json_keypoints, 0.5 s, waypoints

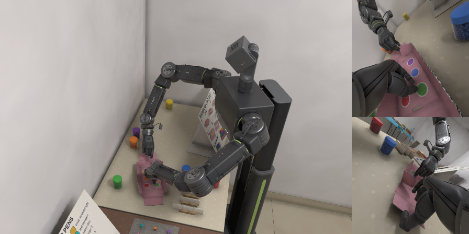R 429 -190 25, 2 15 -99, 8 98 16, 31, tips 13 8 92, 13 68 91, 5 37 63, -8 34 56, -18 33 50. L 444 -12 14, 0 0 -100, -1 100 0, 1, tips 13 -29 105, 13 -48 105, 6 -37 62, -8 -34 56, -18 -33 50. Base. Camera 696 1204 1335, -22 -78 -59, -97 23 6
{"right": {"points": [426.9, -208.7, 143.2, 427.0, -215.4, 20.7, 431.1, -164.9, 28.7], "thumb": [12.9, 8.2, 91.6], "index": [13.3, 67.6, 91.5], "middle": [4.9, 36.7, 62.8], "ring": [-8.5, 33.6, 56.0], "little": [-17.6, 32.9, 50.3]}, "left": {"points": [444.0, -11.6, 134.2, 444.2, -1.5, 14.2, 444.5, -22.2, 14.2], "thumb": [12.7, -29.1, 104.6], "index": [13.4, -47.8, 105.3], "middle": [5.5, -37.0, 62.0], "ring": [-8.1, -34.0, 55.5], "little": [-18.3, -33.2, 49.8]}, "base": [0.0, 0.0, 0.000]}

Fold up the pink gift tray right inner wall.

{"right": {"points": [428.9, -199.3, 149.0, 428.8, -202.8, 26.9, 432.4, -157.7, 34.2], "thumb": [13.0, 13.2, 89.6], "index": [13.2, 67.3, 91.5], "ring": [-8.6, 34.4, 55.4], "little": [-18.1, 32.9, 50.3]}, "left": {"points": [443.8, -10.6, 123.8, 443.6, 1.4, 3.8, 444.0, -22.4, 3.8], "thumb": [13.7, -30.9, 104.4], "index": [11.4, -58.8, 107.3], "middle": [5.5, -36.9, 62.0], "ring": [-8.1, -34.0, 55.6], "little": [-18.2, -33.2, 49.9]}, "base": [-0.1, 0.1, 0.000]}
